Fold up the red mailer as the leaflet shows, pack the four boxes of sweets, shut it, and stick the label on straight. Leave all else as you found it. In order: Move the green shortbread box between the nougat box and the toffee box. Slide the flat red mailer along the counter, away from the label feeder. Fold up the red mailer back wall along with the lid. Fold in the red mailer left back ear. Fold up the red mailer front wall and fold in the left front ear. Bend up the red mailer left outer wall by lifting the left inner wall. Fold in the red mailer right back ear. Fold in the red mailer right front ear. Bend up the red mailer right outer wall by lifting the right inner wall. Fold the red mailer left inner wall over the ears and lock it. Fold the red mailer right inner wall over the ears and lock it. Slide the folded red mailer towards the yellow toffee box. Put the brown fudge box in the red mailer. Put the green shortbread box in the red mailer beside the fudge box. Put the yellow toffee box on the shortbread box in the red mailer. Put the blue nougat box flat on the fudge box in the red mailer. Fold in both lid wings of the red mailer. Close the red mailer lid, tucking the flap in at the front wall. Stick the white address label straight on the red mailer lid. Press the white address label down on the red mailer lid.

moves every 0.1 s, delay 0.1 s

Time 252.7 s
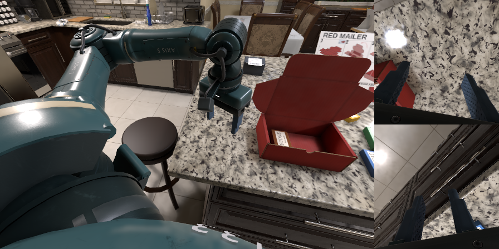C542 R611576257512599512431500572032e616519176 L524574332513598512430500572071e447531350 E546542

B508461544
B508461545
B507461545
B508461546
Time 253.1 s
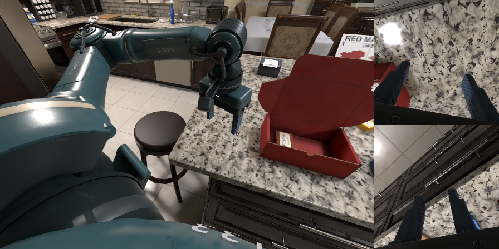C542 R611576257512599512431500572032e619519177 L524574332513598512430500572071e446531348 E546542

B508460546
B508460546
B508460546
B508461546
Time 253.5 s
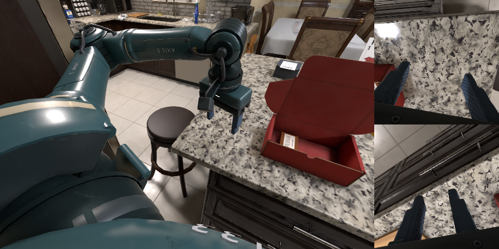C542 R611576257512599512431500572032e619519177 L524574332513598512430500572071e447531348 E546542

B508461545
B508461545
B507461545
B507461545
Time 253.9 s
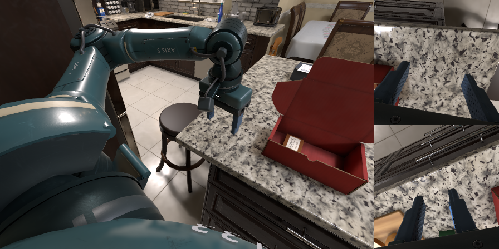C542 R611576257512599512431500572032e617519176 L524574332513598512430500572071e447531350 E546542

B507462543
B508463542
B507464542
B507465541
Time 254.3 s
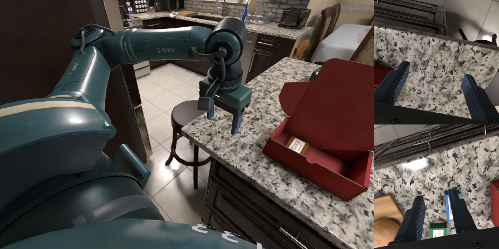C542 R611576257512599512431500572032e617519176 L524574332513598512430500572071e447531350 E546542

B507466540
B506467538
B506467537
B506469536
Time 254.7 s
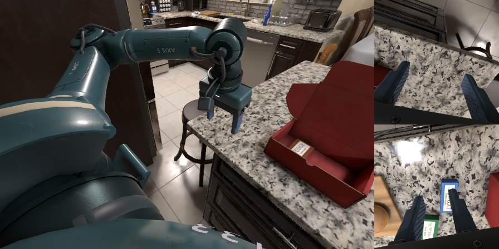C542 R611576257512599512431500572032e616519176 L524574332513598512430500572071e447531350 E546542

B506470535
B505472532
B505473531
B505474529
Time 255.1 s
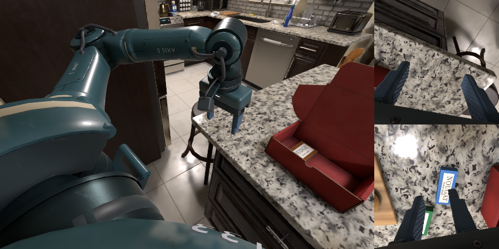C542 R611576257512599512431500572032e616519176 L524574332513598512430500572071e447531350 E546542

B504476528
B504478526
B504479524
B503481521
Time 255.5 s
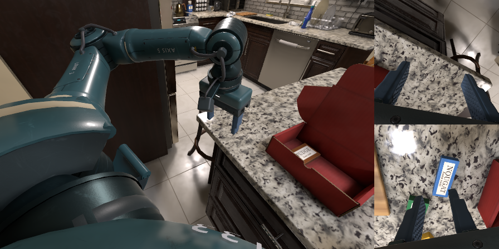C542 R611576257512599512431500572032e616519176 L524574332513598512430500572071e447531350 E546542

B503483519
B503485518
B502486516
B501488513
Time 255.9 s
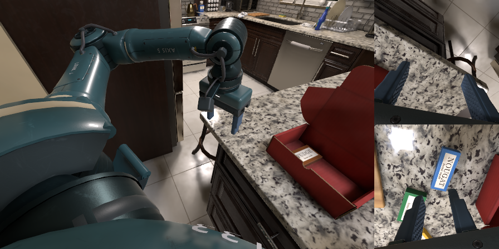C542 R611576257512599512431500572032e617519176 L524574332513598512430500572071e447531350 E546542

B501490511
B502493509
B501495507
B501496504
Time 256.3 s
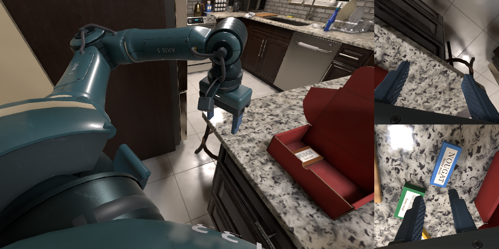C542 R611576257512599512431500572032e616519176 L524574332513598512430500572071e447531350 E546542

hold
hold
hold
hold
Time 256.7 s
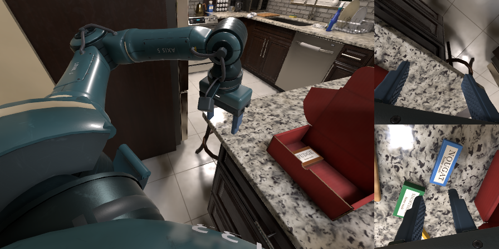C542 R611576257512599512431500572032e616519176 L524574332513598512430500572071e447531350 E546542

hold
E499500
E488500
E463500
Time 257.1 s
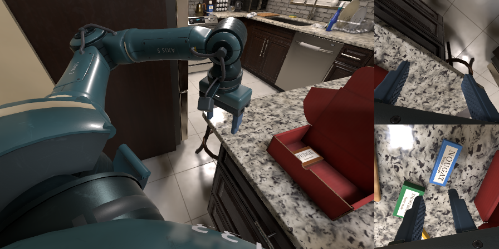C542 R611576258512599512430500571032e617519177 L522574332512598512430500571071e446531349 E545542

E430500
E399500
E380500
E378500
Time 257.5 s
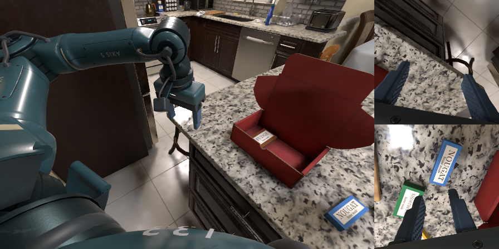C542 R597576290508599515412500547032e628519214 L491574334508598515412500547071e412531328 E528542

E391500
E420500
hold
hold
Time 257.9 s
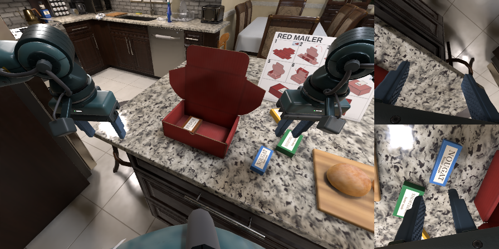C542 R562576326501599517400500504032e622519271 L446574320501598517400500504071e379531280 E502542

hold
hold
hold
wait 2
R507506505500507500513
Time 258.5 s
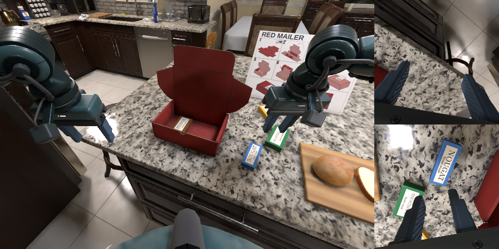C542 R558576329500599517400500500032e620519276 L443574318500598517400500500071e377531275 E500542

R514511511499515500527
R517513513499517500500
R517513513500517500528
R517513512500517500500
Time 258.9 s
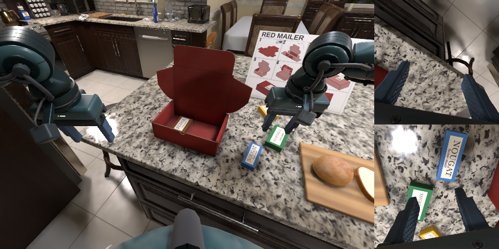C542 R563580332503599516402500518054e620521276 L443574318500598517400500500071e377531275 E500542

R517513512500517500524
R517513513500517500500
R517513513501517500519
R517513513501517499500
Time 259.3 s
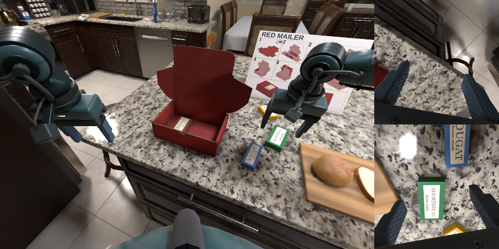C542 R570586338507599514410500543087e620523277 L443574318500598517400500500071e377531275 E500542

R516512511501516499500e497500504
R509507507501510500500
hold
hold
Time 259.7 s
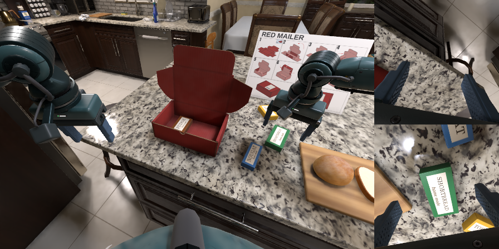C542 R576590343510598514421500561100e620524279 L443574318500598517400500500071e377531275 E500542

hold
hold
R507513509500500500489
R513525518500500500483
R512528518
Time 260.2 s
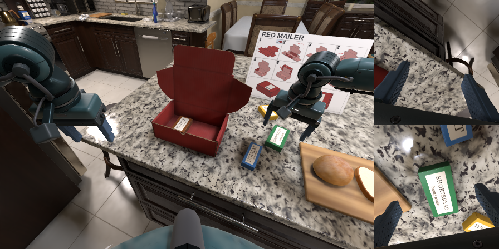C542 R578592344510598514421500562098e620525279 L443574318500598518400500500071e377531275 E500542

R509525513500499500490
R506524507
R503522504
R501513502
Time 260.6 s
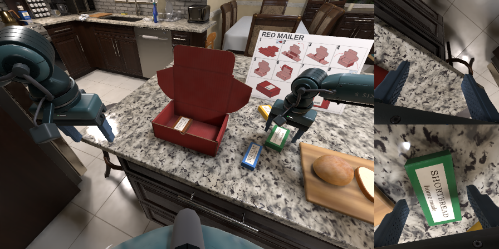C542 R582604350510599513421500561079e618529283 L443574318500598518400500500071e377531275 E500542

R500504501
hold
R500500500500500499460
R500500500500500500460
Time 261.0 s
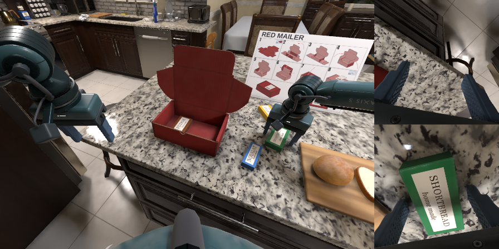C542 R582608351510599514421500561079e617531284 L443574318500598517400500500071e377531275 E500542

R500499500500500500460
R500499500500500500460
R500500500500500500460
R500500500500500500490
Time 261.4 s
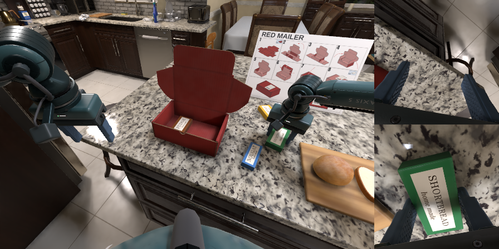C542 R582607351511598514421500561054e617531284 L443574318500598517400500500071e377531275 E500542

R500500500500500500490
R500500500500500500490
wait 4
R499484499
R496469498
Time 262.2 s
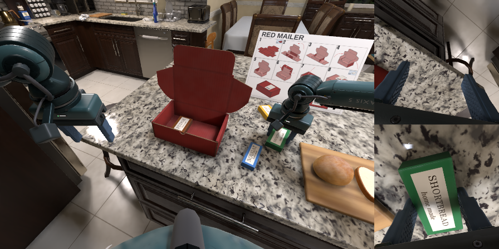C542 R582607350511599513421500561053e617531284 L443574318500598517400500500071e377531275 E500542

R484465494500499500500e498485499
R470470490500497500500e493483504
R457474486500495500500
R449478482499494500500
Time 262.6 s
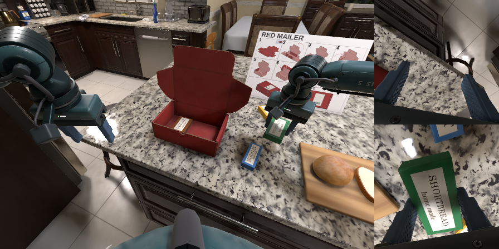C542 R573593347510598515419500559053e617525283 L443574318500598517400500500071e377531275 E500542

R446479481499494500500
R446480483500494500500
R447482490500494500500e471484520
R448486498500495501500e466486522
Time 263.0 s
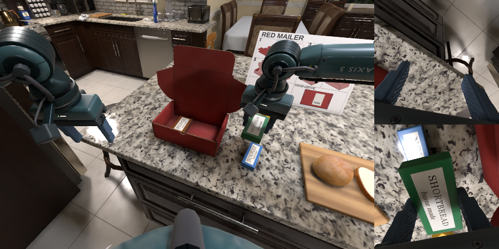C542 R549584339509598515414500551053e609519290 L443574318500598517400500500071e377531275 E500542

R449492510500495501500e461491524
R451497520500495500500
R452500529500495500500
R455505533500496501500
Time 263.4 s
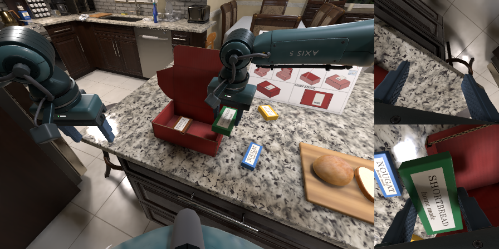C542 R527581345508599515410501544053e591515300 L443574318500598517400500500071e377531275 E500542

R468516527501497501500
R483526518
R495535511501499500500
R501539507
